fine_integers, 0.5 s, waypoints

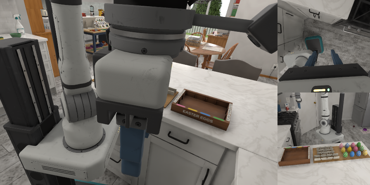R 308 -296 324, -1 0 -100, -6 -100 0, 49. Base. Camera 322 -434 475, -11 87 -48, 99 16 6
30783,-29551,32386,31372,-992,-88,4919,0,0,0

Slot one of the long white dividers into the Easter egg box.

40059,-11658,29898,31335,-2425,48,1873,0,0,0
